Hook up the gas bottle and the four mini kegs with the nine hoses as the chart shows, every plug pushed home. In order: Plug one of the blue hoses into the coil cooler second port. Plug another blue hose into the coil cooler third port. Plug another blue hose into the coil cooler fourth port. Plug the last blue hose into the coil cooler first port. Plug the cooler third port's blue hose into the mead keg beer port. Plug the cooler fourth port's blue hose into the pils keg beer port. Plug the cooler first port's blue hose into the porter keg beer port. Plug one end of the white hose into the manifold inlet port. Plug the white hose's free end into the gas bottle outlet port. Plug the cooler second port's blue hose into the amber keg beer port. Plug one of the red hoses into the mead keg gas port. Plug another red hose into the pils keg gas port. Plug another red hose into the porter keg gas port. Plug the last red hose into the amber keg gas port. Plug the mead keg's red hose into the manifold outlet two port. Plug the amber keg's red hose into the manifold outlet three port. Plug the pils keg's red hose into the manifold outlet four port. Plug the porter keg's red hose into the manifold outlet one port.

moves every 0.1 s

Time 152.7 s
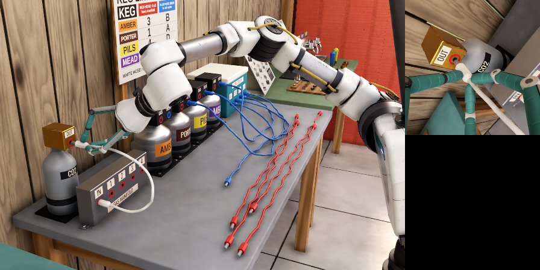C522 R427603491426562527558579478012t500478700i508500695m493500695e542541535

R496499502
R494498502
R493498502
R492497502501501503500
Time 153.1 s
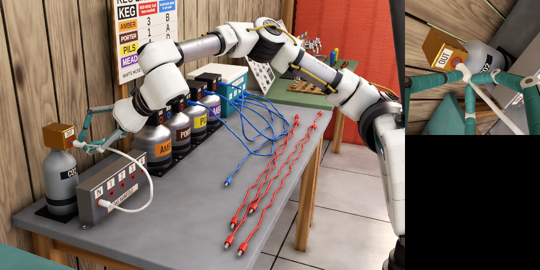C522 R425603492426562527558579478012t500478700i508500695m493500695e541542535

R491498503502502505500
R489498505503503507500e497501487
R487498506504504508500i483495493e497502485
R483497508504504508500i481493492
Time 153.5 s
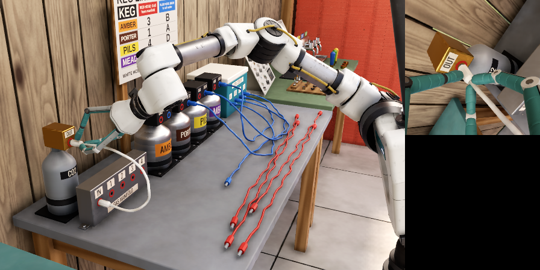C522 R423602492424557531553582479012t500478699i508502695m492502695e541542532

R482496508503504508500i480492491
R480496510502503506500
R481497511m517490493
R482497511m518489493
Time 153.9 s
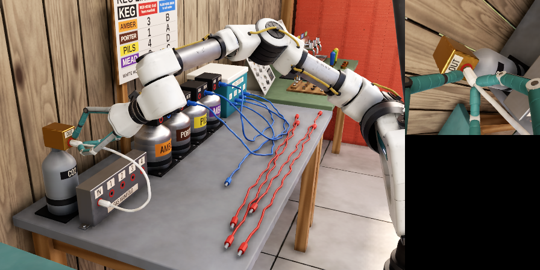C522 R421601493422552534547586479017t500478699i509508694m494509694e540543528

R484498510m519488492
R491501507m520488492
R499503504m521488491
R504504501m521489491
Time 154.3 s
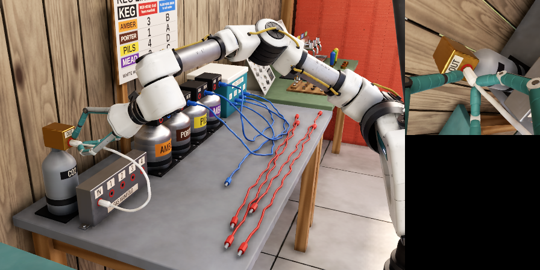C522 R421601493421551534547586479015t500478699i509506694m494508694e540543528

R506504500501500502500
R505502500
Ri479491492m522494491
Ri479492491
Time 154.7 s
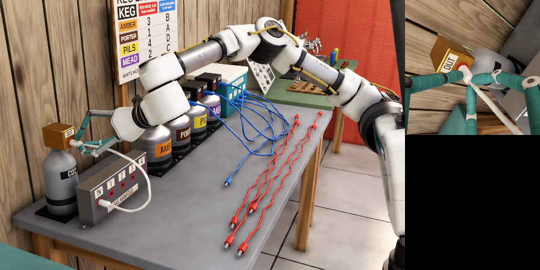C522 R422603493421550535546587480012t500478699i508500694m493502694e541541529

hold
hold
R497498502503500506500
R493498503505500512500
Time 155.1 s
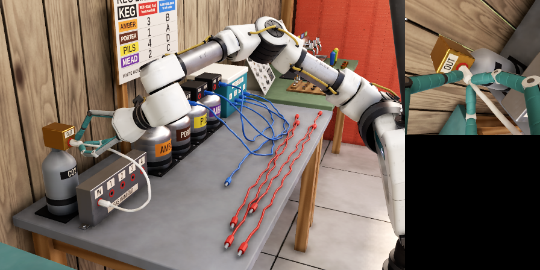C522 R422603493419547535543588481012t500478699i508500693m493501694e541541529

R488498505505500511500i478493491
R482496508i478492491
R480496510502501504500m522495491
R479496511m522493491
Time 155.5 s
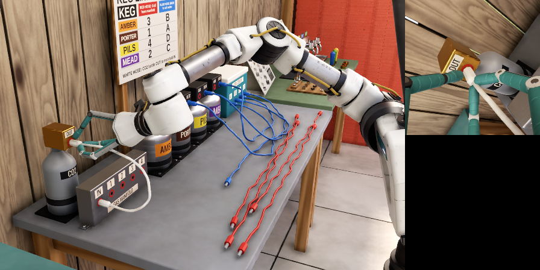C522 R420602493416540537537592484014t500478699i510504693m495506694e541542526

R480497512i476488491m522491491
R482497510
hold
R485497509m521489491
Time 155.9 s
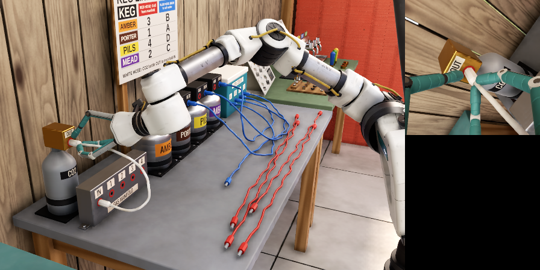C522 R420602493416540537537592484016t500478699i511506692m496507693e540543526

R493499506
R501501502
R506501500e503495499
R509501498
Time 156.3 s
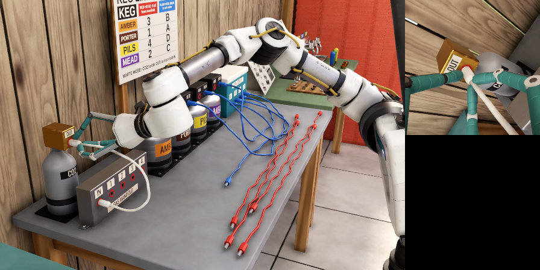C522 R421603493416539537536592484012t500478699i509500693m494502693e541542526

R508499498i477492491m524493490
Ri477492491m524494490
Ri477493490
hold
hold
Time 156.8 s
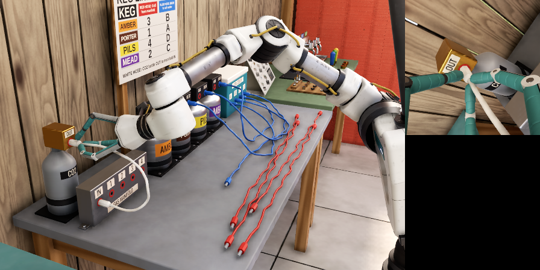C522 R422603493416539537535592484012t500478699i508498694m494500694e541540526

Ri511514507m487512506
R503498498i514516507m484514506
R504498497i515516507m483514506
R504497497i505504501m495503501
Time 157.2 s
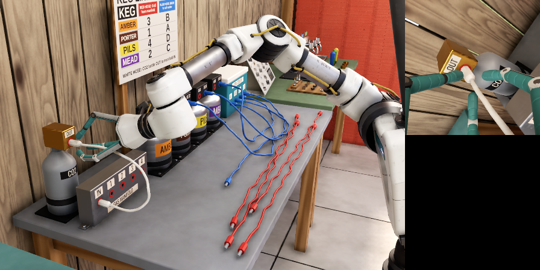C522 R423602493416539537535592484035t500478699i521514701m479513700e542540525

R507491497i498498499m502498499
R513484498500499500500i497496498
R525477504500498499500i498497499m502498499
R537475511499496498500
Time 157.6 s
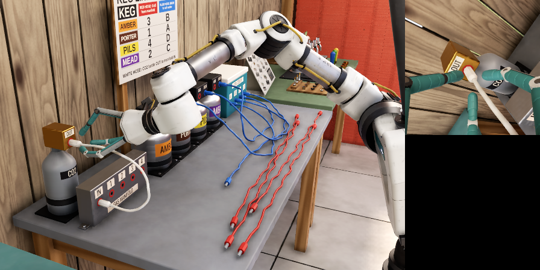C522 R426599493415539537536592485032t500478699i519511699m481512699e544536528

R549479522499490497500m501499500e533468551
R556487530498484495500e540473572
R560496536498480494500e542490594
R560502539498478493500e545504602
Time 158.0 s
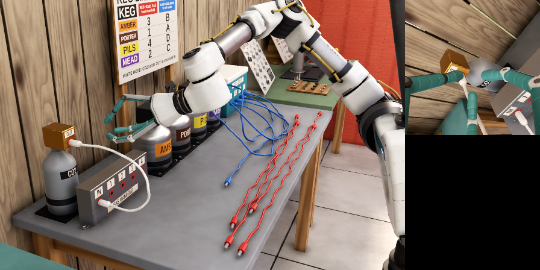C522 R443594501413543523541590489030t500478699i519511699m481511699e557527549

R559508540499477493500e547521605
R558510540500477493500e552532601
R557514539500477492500e557540594
R555516540500477492500e561552589
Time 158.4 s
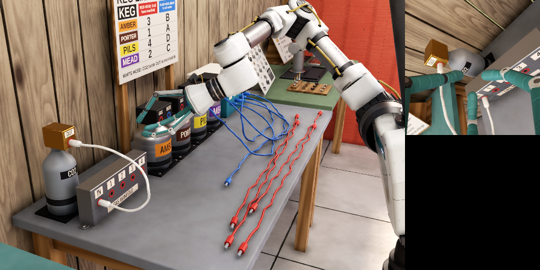C522 R462598513414550500550586500030t500478699i519511699m482511699e573534582

R554516540501477493500e566557580
R553518540501477493500e569562570
R552520539502477493500e569571561
R551521539502477494500
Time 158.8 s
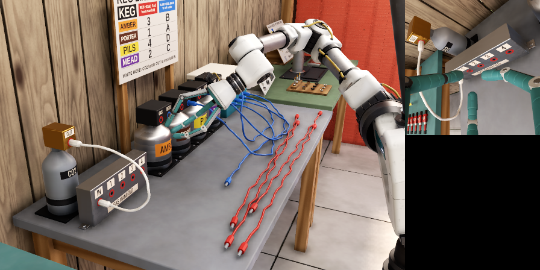C522 R480605525421558479556582515030t500478699i519511699m482511699e595553607

R550521539502477494500
R550521539503477494500
R549522539503477494500
R548524538504476494500
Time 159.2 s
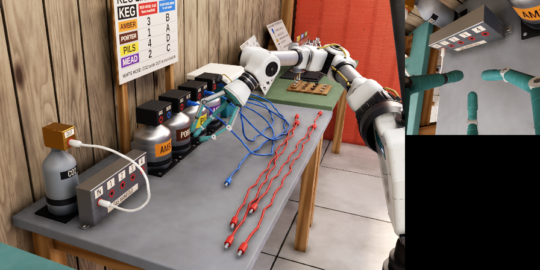C522 R497613538433564463556577531030t500478699i519511699m482511699e617575617

R548525538504476495500
R548526537505476495500
R547527537505476495500
R546527535505477495500
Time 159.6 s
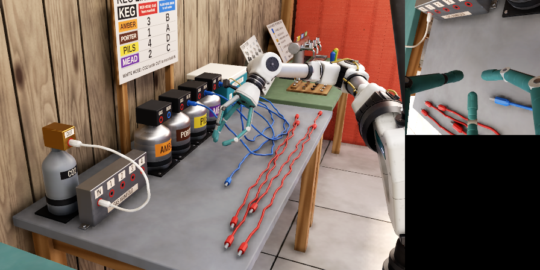C522 R513622550448569450550572549030t500478699i519511699m482511699e632588618

R541526532505479496500
R535524527504482497500
R527521519503488498500
R520518513
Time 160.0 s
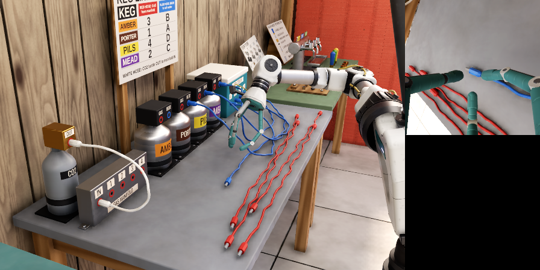C522 R526631559462573444541568561030t500478699i519511699m482511699e640593617

R513512506
hold
hold
R501499499
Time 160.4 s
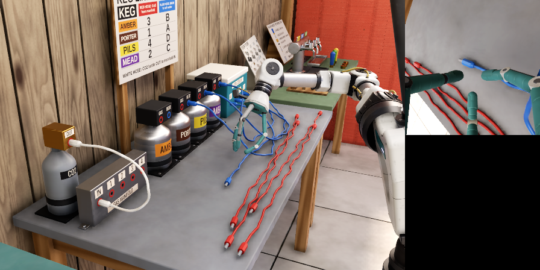C522 R530634561464574443540567562030t500478699i519511699m482511699e643595617

hold
hold
R489502483
R479506468
R474510461
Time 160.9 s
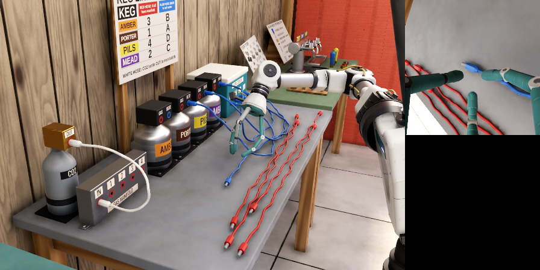C522 R525636555464574444540567562030t500478699i519511699m482511699e639593618

R477513464
R486525476500501500500
R494538487
R499542495
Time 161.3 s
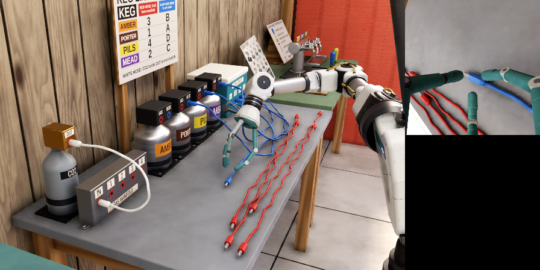C522 R520645548464574444541567562030t500478699i519511699m482511699e631590619

R501537498500500500500
R501524499
R501515499
hold
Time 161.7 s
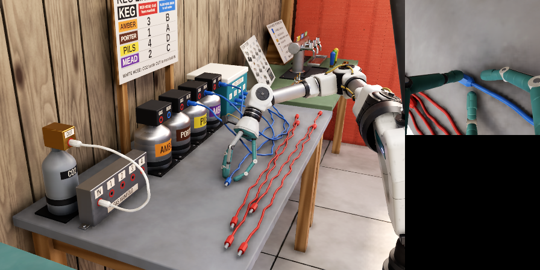C522 R521653548464574444540567562029t500478699i518509699m482509699e631591619

hold
Ri500503501m500503501
Ri500504501
Rm500505501
Ri500505501
Ri476489491m525489491
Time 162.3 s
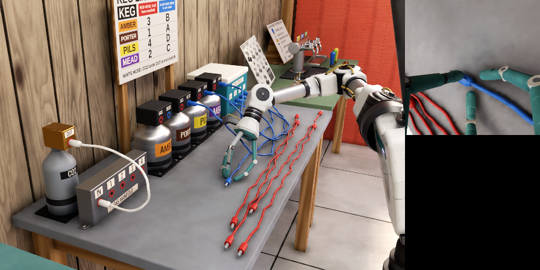C522 R521653548464574444540567562027t500478699i517508698m483507699e631591619

Ri475489491
hold
hold
hold
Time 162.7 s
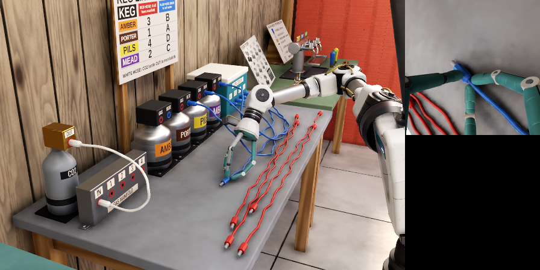C522 R521654548464574444541567562013t500477700i507501695m492500696e631591619

hold
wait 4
R500491499500502500500
R499483499500504500500
R498476500500510501500
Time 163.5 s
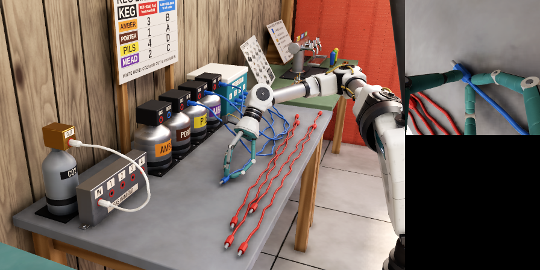C522 R520652548463574444542567562013t500477700i507501695m492500696e631591619

R497473501499515501500
R495471502499520502500
R494470502498523502500
R492470503498525502500
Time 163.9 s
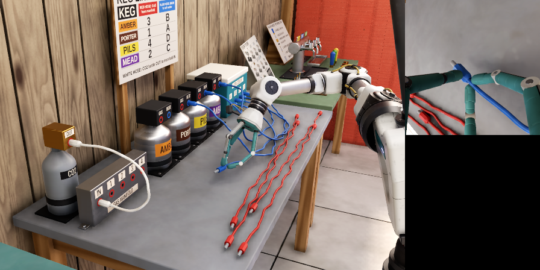C522 R518643550451573452552568552013t500477700i507501695m492500696e636592618

R490470504498525502500
R488471505499525502500
R487471505499525502500
R486472505499525502500
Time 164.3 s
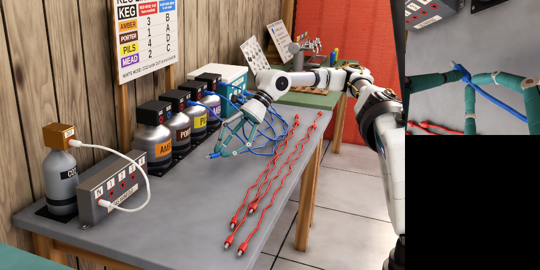C522 R513634552438571467562570534013t500477700i507501695m492500696e636591618

R485472505499525502500
R484473505499525503500
R483474506500526503500
R483475506500526503500
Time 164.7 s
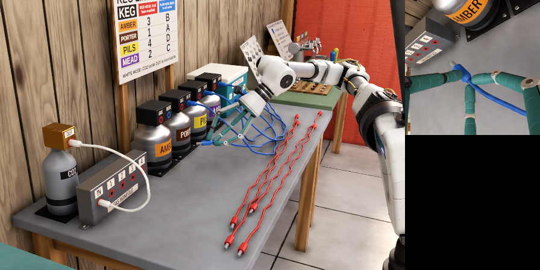C522 R507625556429569485568572515013t500477700i507501695m492500696e630586619

R481475506500526503500
R480476506500525503500
R479477506500525503500
R478478507500525502500
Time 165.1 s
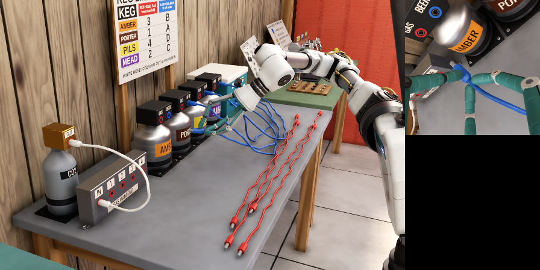C522 R501618560426567505567574495013t500477700i507501695m492500696e617578618

R478480507501525502500e458454485
R479483506501523502500
R480486506501520503500
R483491506501516502500
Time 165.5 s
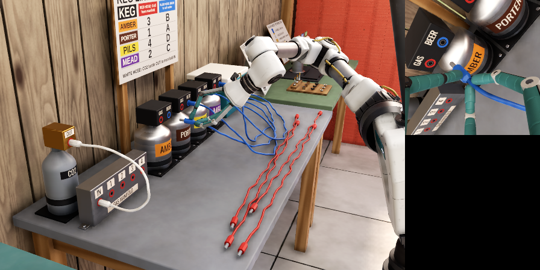C522 R493612564428565525562576479013t500477700i507501695m492500696e603565613

R486496506501511501500
R491498503
hold
hold
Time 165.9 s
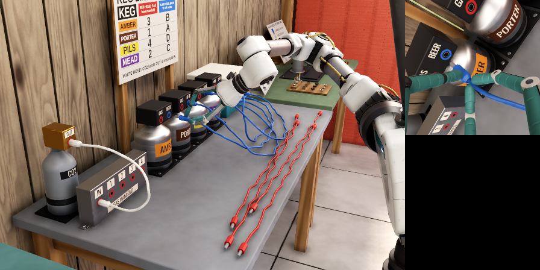C522 R490612566431565532559576474013t500477700i507501695m492500696e597562610

hold
hold
hold
R494495502498502496500
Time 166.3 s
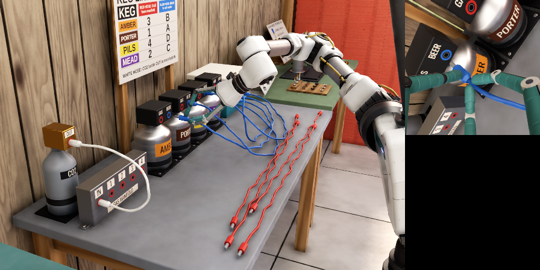C522 R489612566431565532559576474013t500477700i507501695m492500696e597562610

R489493505496504493500
R486493506497504493500
R489495505
R493497503
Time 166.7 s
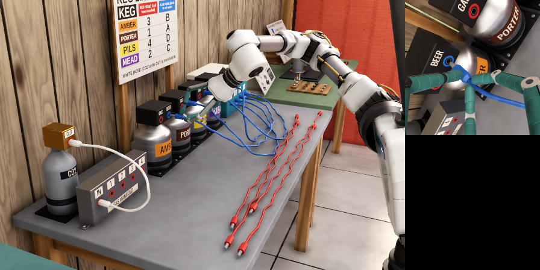C522 R486610568437570532563571469013t500477700i507501695m492500696e594560609

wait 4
R501498498
hold
R499498498
R496498500
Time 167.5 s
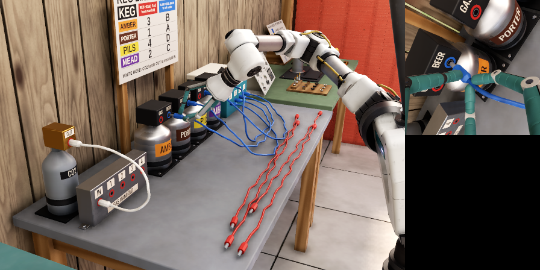C522 R485610568437570532563571469013t500477700i507501695m492500696e593560608

R494498501
R493498502500500501500
R492499503503500506500e502503502
R492500503506499512500e506505504
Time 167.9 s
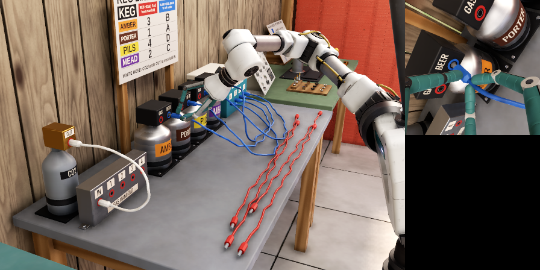C522 R483610569436569533562572469012t500477700i507501695m492501696e592560608

R491501504508499517500m515496494e506509505
R489501505509498520500e507511506
R485501507510498520500
R481499508510498520500
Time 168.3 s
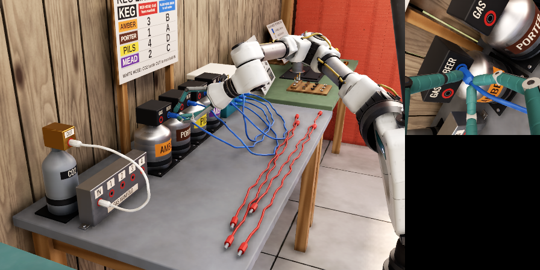C522 R480610571423552537547585478013t500478699i507504695m492504695e594562610

R479499509507499515500i485493494m517492493
R481499508i483491493m519490492
hold
R485498507
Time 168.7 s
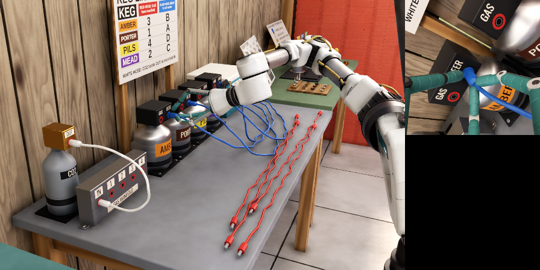C522 R478609571417541539537591483015t500478699i509507693m494507694e594565610

R493499504
R502501500
R507501497
R509501496i481491494
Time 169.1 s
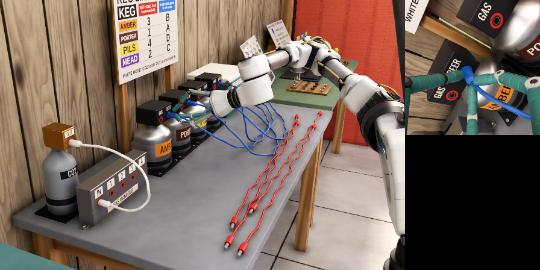C522 R479610571417540539537592483012t500478699i508503693m493503694e594565611

R507499496i481493493m520492491
hold
hold
Rm521494491
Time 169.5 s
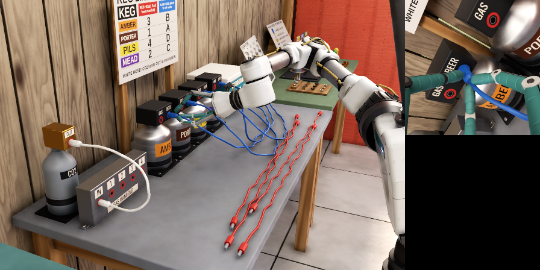C522 R480611571417540539536592483012t500478699i507500694m492500695e595566611

hold
hold
Ri513513506m486513505
R503498497i515515507m484515506
R504498497i517515507m483515505
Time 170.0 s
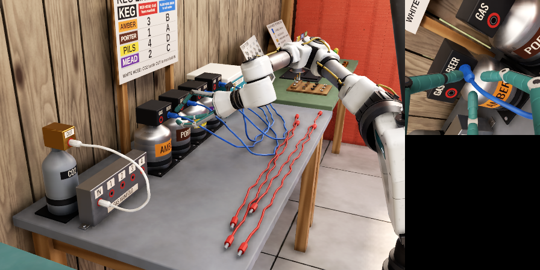C522 R481610570417539539536592483033t500478699i520513700m480513700e595565611

R505497497i504502501m496502501
R508492495i497497499m503497499e506497501
R514486493i495496498m505496499e508493500
R524478488500500499500m503498499
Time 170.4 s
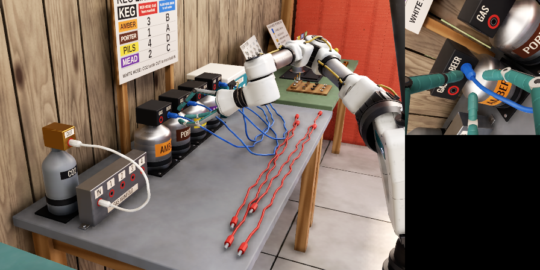C522 R483608569417539539536592484032t500478699i519512700m481512700e596564611

R534471484499500498500i499499500
R543466479499500497500i500499500m500499500
R549465477498500497500
R552467475498500496500e519484498
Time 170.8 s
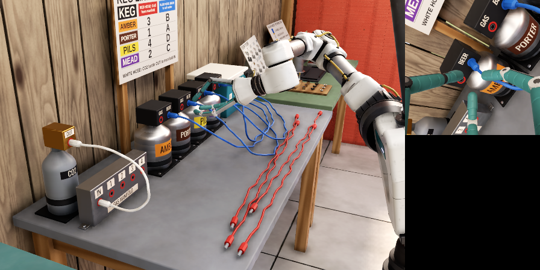C522 R497598563418542538538591482031t500478699i519511700m481511700e601560611

R554470474499500496500
R550474476499501496500
R545479478499501497500
R536484483e504496499
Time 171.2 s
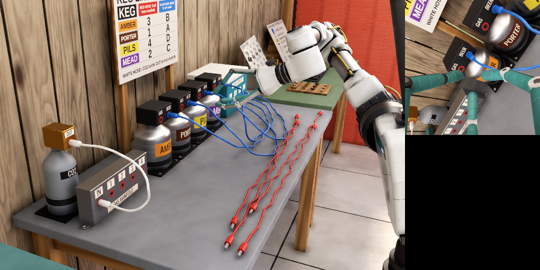C522 R513590555420546538541589481031t500478699i519511700m481511700e605554609

R528489486500500498500e502501502
R517493491
R509496495500500499500
hold
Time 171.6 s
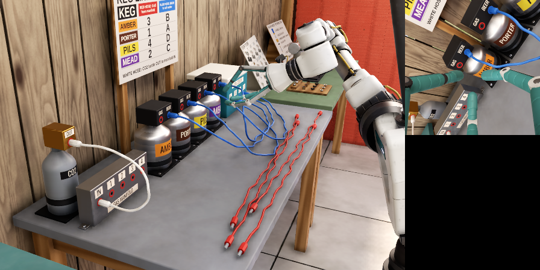C522 R519588553420547538543588480031t500478699i519511700m481511700e605553609

hold
hold
B500501499
B500505491
B501512475
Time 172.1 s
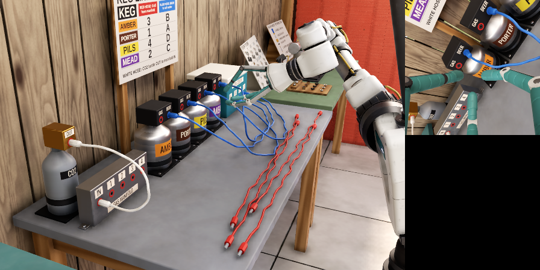C522 R520588554421547539543588480031t500478699i519511700m481511700e606552608

B501520458
B502526446
R500498495 B502529438
B502530436
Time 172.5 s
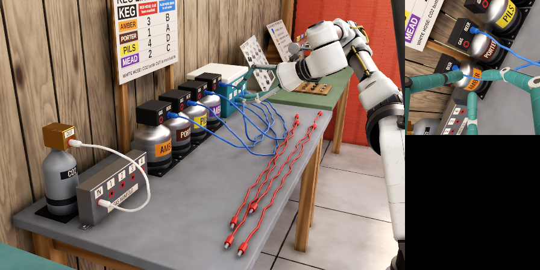C522 R531588560427547550539588474031t500478699i519511700m481511700e623551601

B502528441
B502523450
B501516464
B500507481
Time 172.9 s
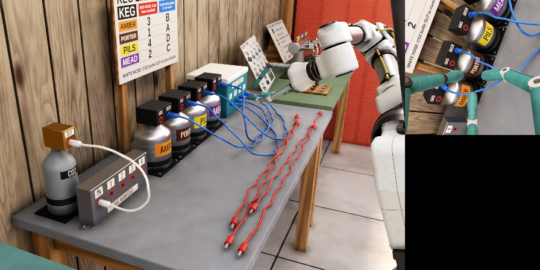C522 R543588565436547561535588468031t500478699i519511700m481511700e642553592

hold
hold
hold
hold
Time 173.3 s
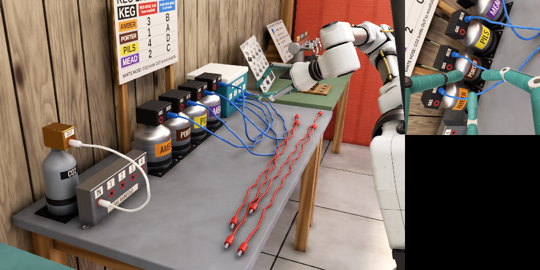C522 R545588567437547561534588467031t500478699i519511700m481511700e644553592

hold
hold
hold
hold
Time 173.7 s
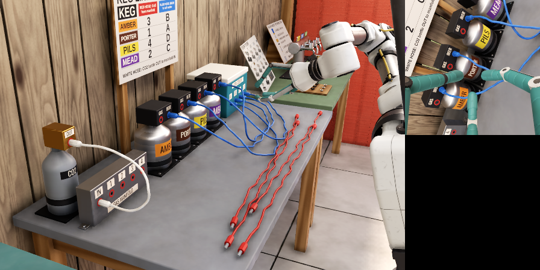C522 R544588566437547561534588468031t500478699i519511700m481511700e643553591

hold
R506502505500502499500
R513506512499505499500
R522512523498509498500
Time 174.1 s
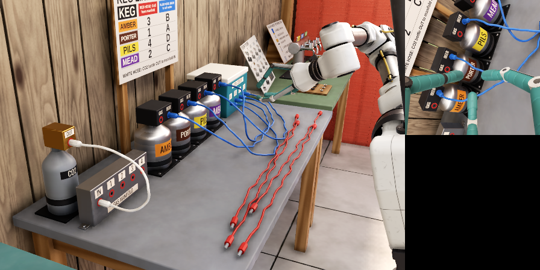C522 R546589569439548563534588466031t500478699i519511700m481511700e644554592

R530517531496513497500
R535520537496515497500
R538522541495516496500
R539522543495517497500e540539501
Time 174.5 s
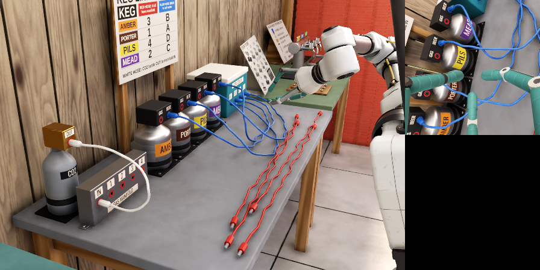C522 R558597582452553569531585456031t500478699i519511700m481511700e654564594

R539522543495517497500e541538498
R539523543495517497500
R539523543495517497500
R539524544495517497500
